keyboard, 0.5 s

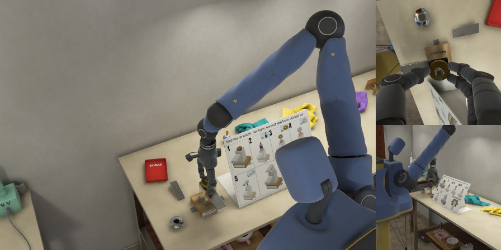R 54 1161 1052, 1 100 -1, -21 1 98, 38, tips 0 -30 175, 15 30 177, -15 31 178. Camera 1316, -1 64 77, 100 2 0

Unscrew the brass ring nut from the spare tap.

> e17 z11 thumb 0 -18 5 index 0 15 3 middle 0 16 3
